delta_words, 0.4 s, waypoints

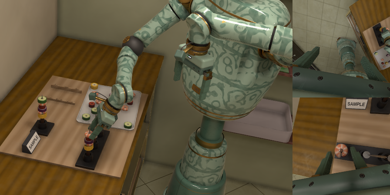R -84 1088 1410, -49 87 -8, -17 0 99, 48. L 215 694 1171, 0 100 0, -59 0 81, 110. Base. Camera 1254, 6 54 84, 99 -12 0

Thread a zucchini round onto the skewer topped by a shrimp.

R right 40 up 30 away 40 ccw 1 L up 1 B500500500
